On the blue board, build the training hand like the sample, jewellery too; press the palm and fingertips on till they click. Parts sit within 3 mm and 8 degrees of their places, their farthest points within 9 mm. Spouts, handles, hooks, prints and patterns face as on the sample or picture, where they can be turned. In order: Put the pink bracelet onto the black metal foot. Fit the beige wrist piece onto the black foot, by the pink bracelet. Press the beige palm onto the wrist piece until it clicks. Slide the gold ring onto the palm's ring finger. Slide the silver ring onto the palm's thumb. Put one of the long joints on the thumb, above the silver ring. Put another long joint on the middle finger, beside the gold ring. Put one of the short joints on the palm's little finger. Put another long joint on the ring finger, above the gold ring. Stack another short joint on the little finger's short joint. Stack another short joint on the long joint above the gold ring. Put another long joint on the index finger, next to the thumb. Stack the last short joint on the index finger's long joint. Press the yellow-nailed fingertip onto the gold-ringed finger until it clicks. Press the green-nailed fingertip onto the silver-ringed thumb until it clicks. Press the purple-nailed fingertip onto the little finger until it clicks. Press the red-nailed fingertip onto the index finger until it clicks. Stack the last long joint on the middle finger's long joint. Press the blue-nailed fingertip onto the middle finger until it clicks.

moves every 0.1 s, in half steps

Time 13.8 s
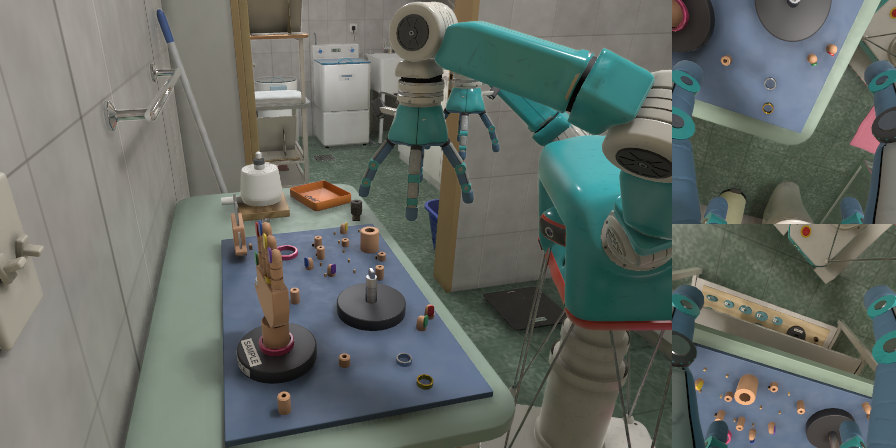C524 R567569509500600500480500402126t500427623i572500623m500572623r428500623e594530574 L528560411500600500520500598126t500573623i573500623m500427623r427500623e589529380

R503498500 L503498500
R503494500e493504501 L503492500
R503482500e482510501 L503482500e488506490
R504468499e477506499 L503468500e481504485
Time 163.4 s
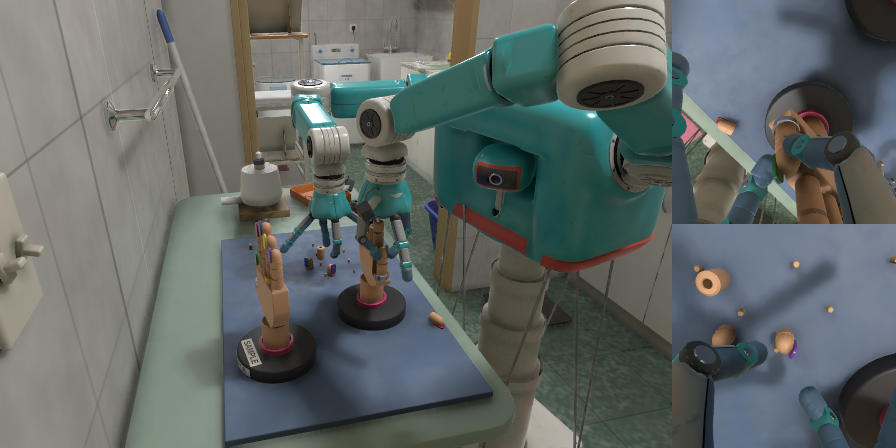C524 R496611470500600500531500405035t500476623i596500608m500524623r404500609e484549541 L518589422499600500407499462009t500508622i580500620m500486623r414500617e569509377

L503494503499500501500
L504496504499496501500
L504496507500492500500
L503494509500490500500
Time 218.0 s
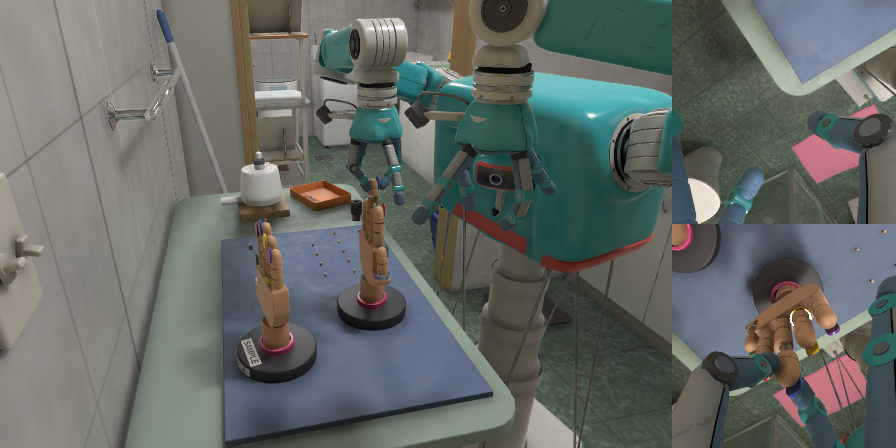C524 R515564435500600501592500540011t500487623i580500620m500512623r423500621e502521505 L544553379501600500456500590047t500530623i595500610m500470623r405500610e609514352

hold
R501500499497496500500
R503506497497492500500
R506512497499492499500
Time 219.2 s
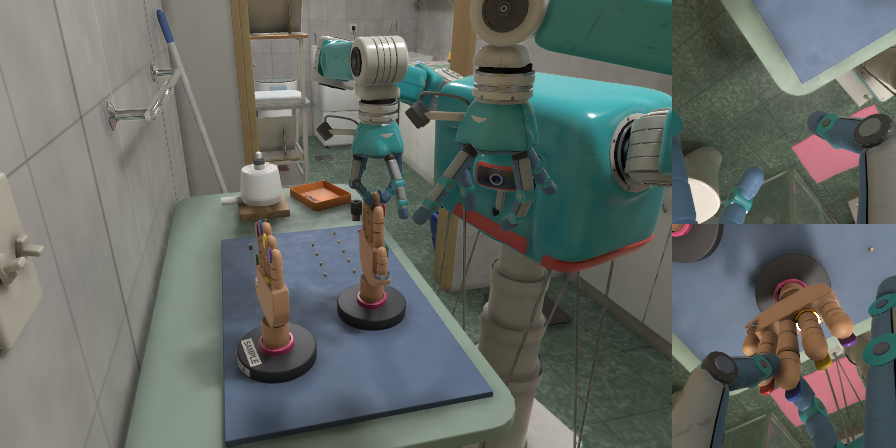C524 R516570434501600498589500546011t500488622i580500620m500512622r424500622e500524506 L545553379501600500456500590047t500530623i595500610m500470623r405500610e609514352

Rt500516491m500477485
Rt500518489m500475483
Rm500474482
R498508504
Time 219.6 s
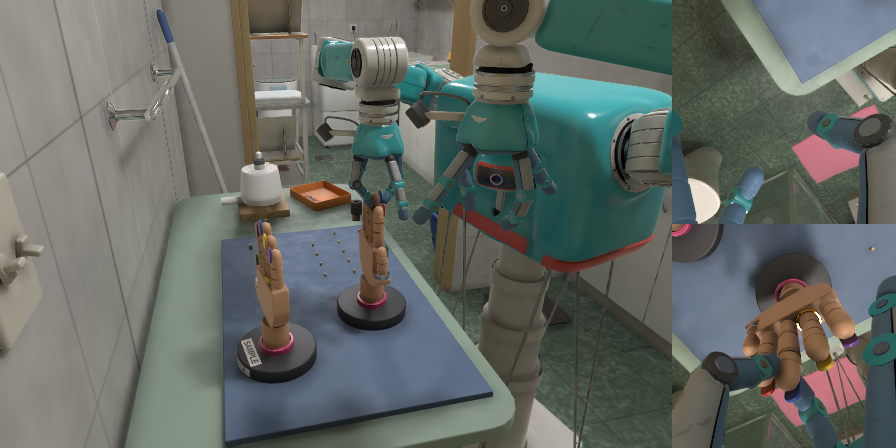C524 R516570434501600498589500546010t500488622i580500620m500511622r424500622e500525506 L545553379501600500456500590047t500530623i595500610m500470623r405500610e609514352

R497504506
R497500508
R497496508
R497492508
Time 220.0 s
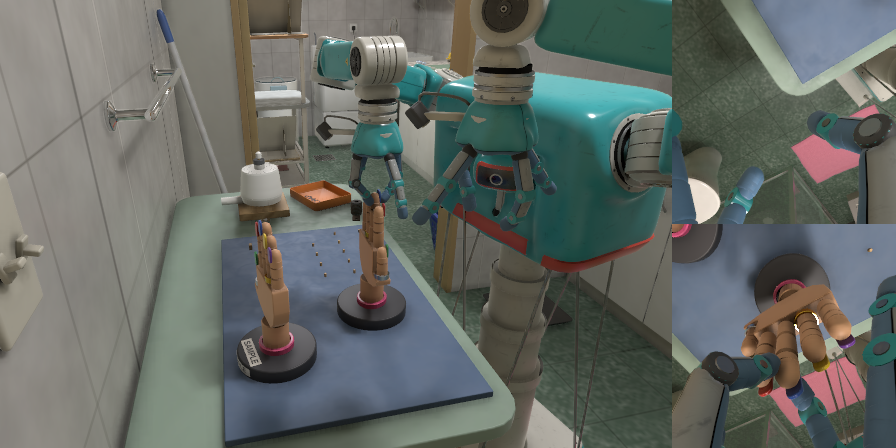C524 R516570435501600498589500546010t500488622i580500620m500511622r424500622e500524506 L545553379501600500456500590047t500530623i595500610m500470623r405500610e609515352

hold
hold
hold
R500500503
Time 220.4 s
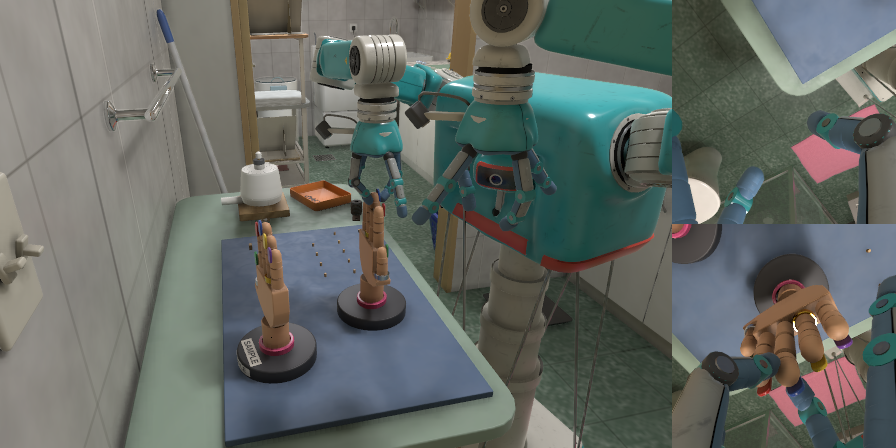C524 R516570435501600498589500546010t500488622i581500620m500511622r424500622e500524506 L545553379501600500456500590047t500530623i595500610m500470623r405500610e609514352

R500506503
R501510501
R500516500
R500520500
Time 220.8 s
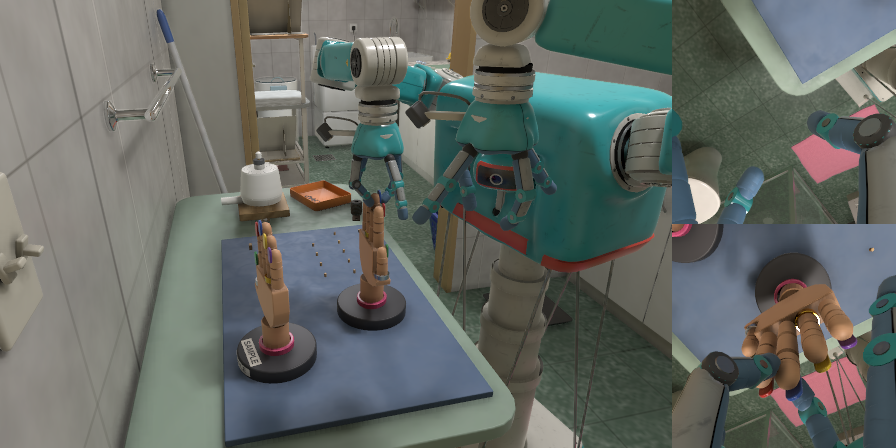C524 R516571435501600498589500546010t500488622i581500620m500511622r424500622e500525506 L545553379501600500456500590047t500530623i595500610m500470623r405500610e609514352

R500522500
hold
hold
hold
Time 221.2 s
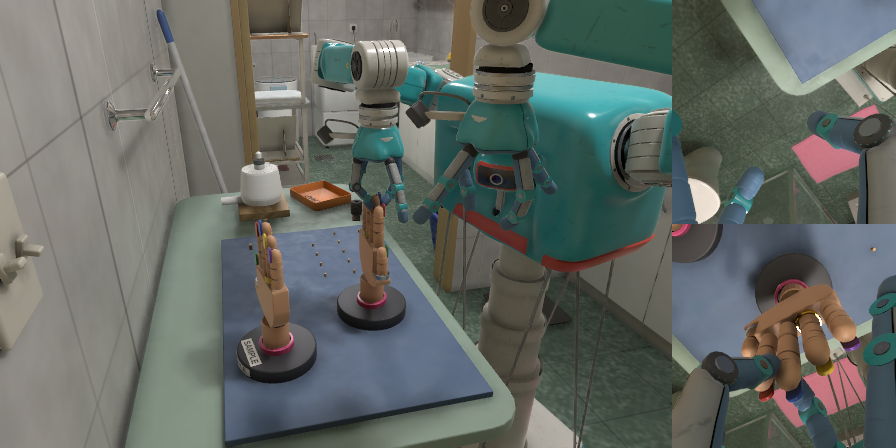C524 R516572434501600498589500546010t500488622i581500620m500511622r424500622e500525506 L545553379501600500456500590047t500530623i595500610m500470623r405500610e609514352

R499508501
R499502501
R499496501
R499492501
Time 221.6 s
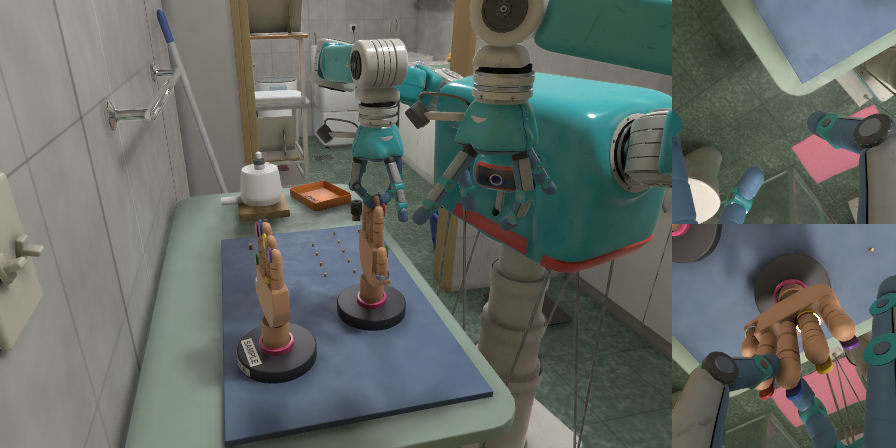C524 R516571434501600499589500546010t500488622i581500620m500511622r424500622e500525505 L545553379501600500456500590047t500530623i595500610m500470623r405500610e609515352

R500492503
hold
hold
Rt500515491i503500498m500480488
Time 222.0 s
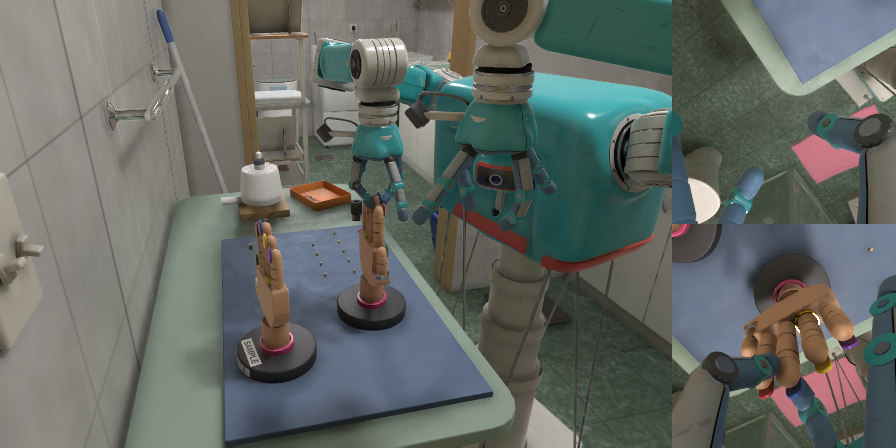C524 R516571435501600499589500546010t500488622i581500620m500511622r424500622e500525506 L545553379501600500456500590047t500530623i595500610m500470623r405500610e609514352

Rt500505498i501500499m500493497
Rt500499500i501500500m500501500
Rt500498500m500502500
Rt500497499m500502499
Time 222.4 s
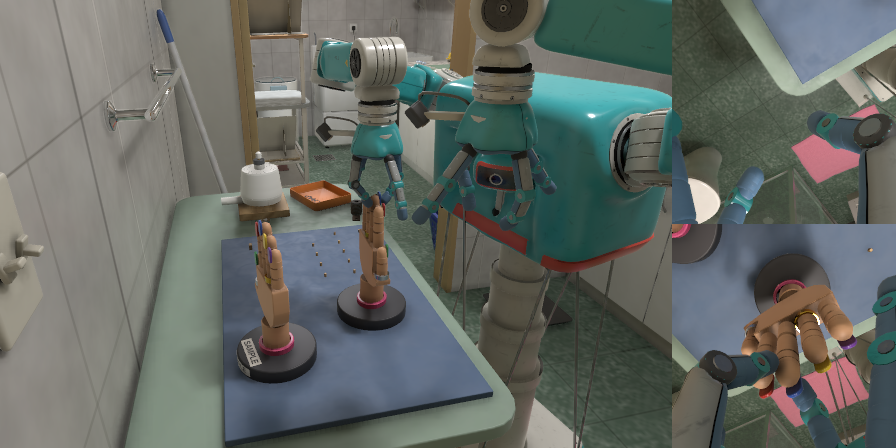C524 R516571435501600499589500545015t500485623i581500620m500514623r424500622e500525506 L545553379501600500456500590047t500530623i595500610m500470623r405500610e609514352

Rt500496499m500503499
Rt500494500i508500495m500507500r490500495
Ri509500494r486500492
Rt500497501r486500491
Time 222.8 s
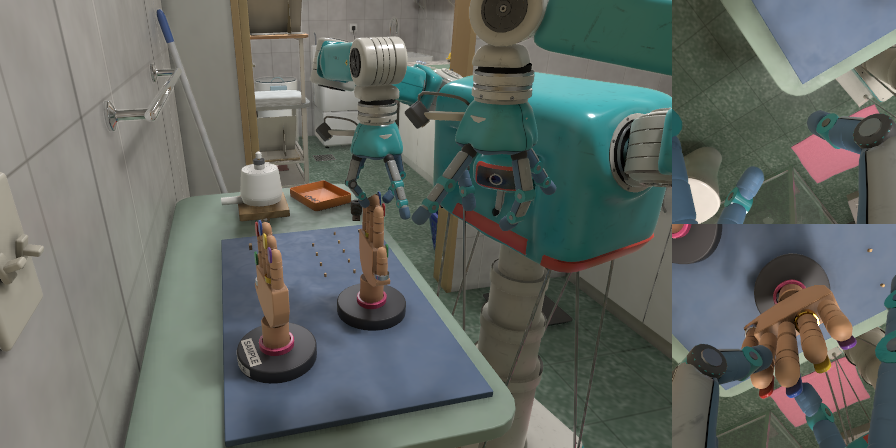C524 R516570435501600499589500545027t500480623i588500616m500520623r414500617e500525506 L544553379501600500456500590047t500530623i595500610m500470623r405500610e609514352

Ri505500496r489500492
Ri504500496r493500494
Rt500499500r495500495
Ri505500496
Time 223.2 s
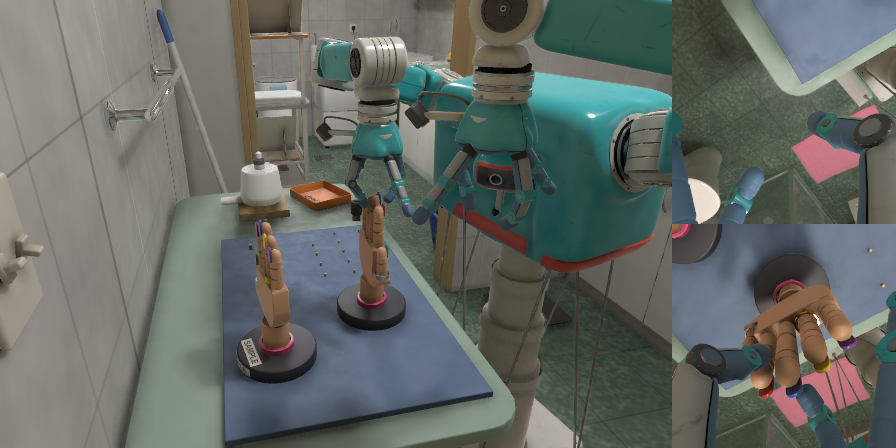C524 R516570435501600499589500545029t500479623i589500614m500521623r408500612e500525506 L544553379501600500456500590047t500530623i595500610m500470623r405500610e609514352

Ri504500497
Ri504500497
R503494500i503500497r494500495
R501482499500498500500i503500497
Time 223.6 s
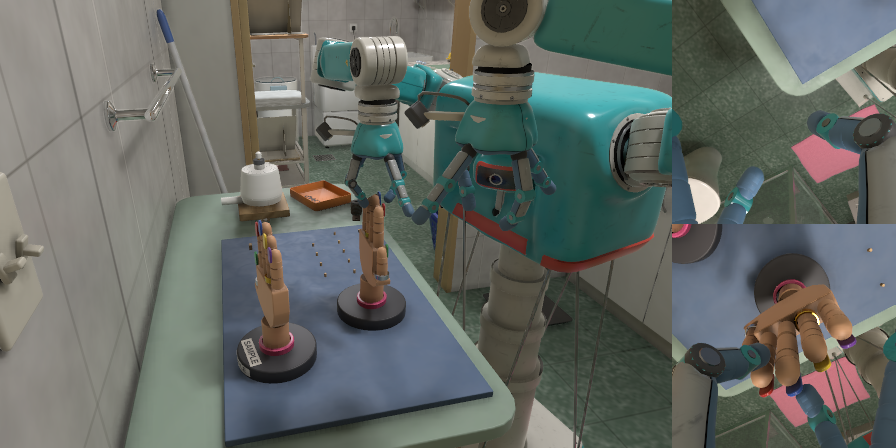C524 R516570435501600499589500546030t500478623i593500612m500521623r406500611e500525506 L544553379501600500456500590047t500530623i595500610m500470623r405500610e609514352

R501466499500496500500i503500497r497500497
R500440494501490501500r498500498
R500420489501482501500e529458484
R499426484501474501500r498500498
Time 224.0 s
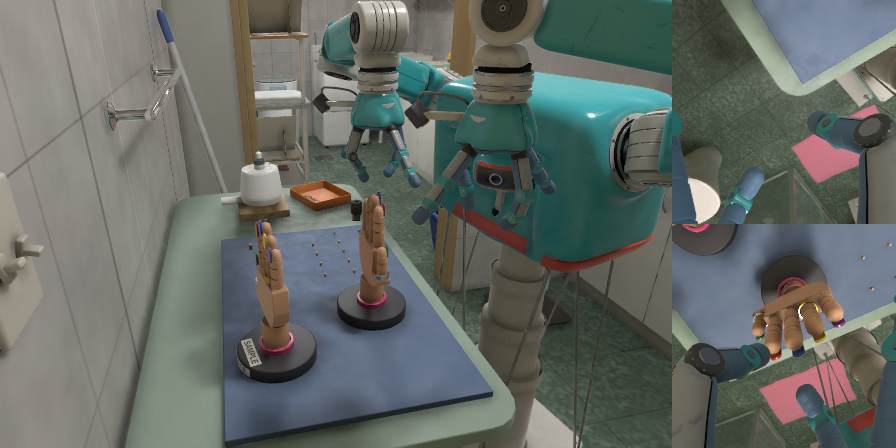C524 R515557433500600500584500555030t500478623i592500612m500521623r406500610e504519503 L545553379501600500456500590047t500530623i595500610m500470623r405500610e609514352

R499446482501470501500r497500497
R499466484500476500500
R499480490500484500500
R500488497
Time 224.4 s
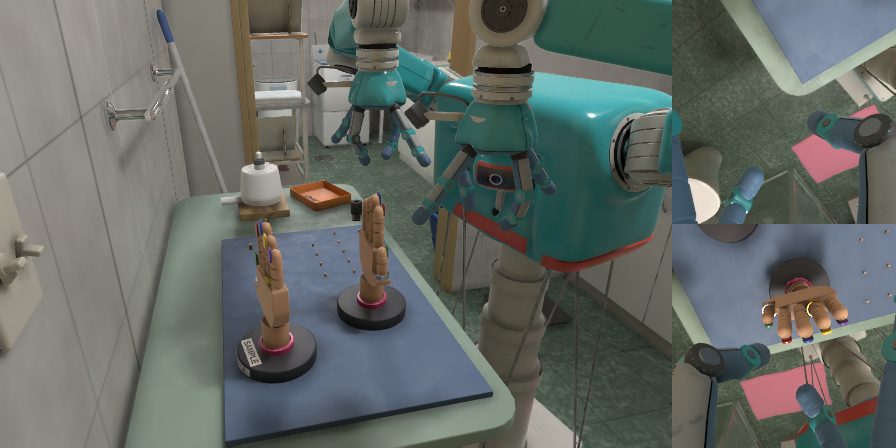C524 R515550430500600500574500567030t500478623i592500612m500521623r406500610e509516499 L544553379501600500456500590047t500530623i595500610m500470623r405500610e609514352

hold
hold
hold
hold
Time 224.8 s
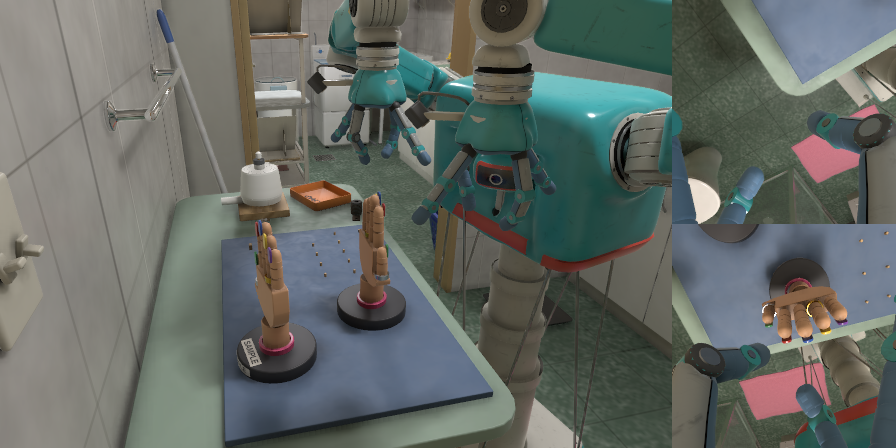C524 R515550430500600500574500567030t500478623i592500612m500521623r406500610e509515499 L544553379501600500456500590047t500530623i595500610m500470623r405500610e609514352

hold
hold
hold
hold
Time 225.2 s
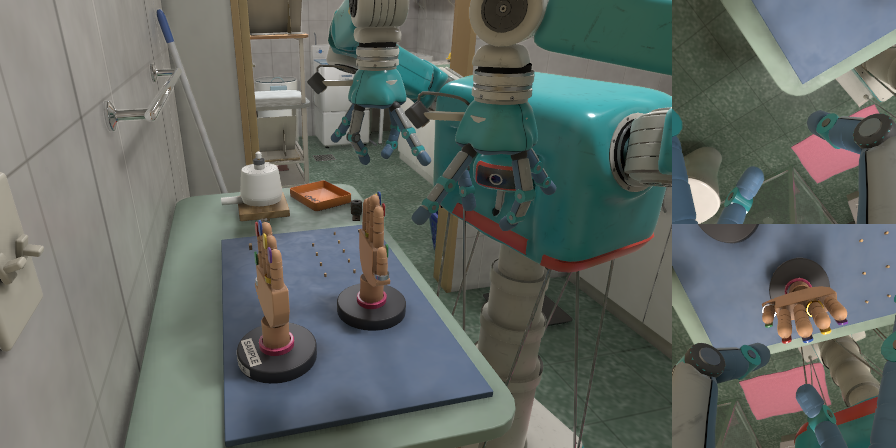C524 R515550430500600500574500567030t500478623i592500612m500521623r406500610e509516499 L544553379501600500456500590047t500530623i595500610m500470623r405500610e609514352

done
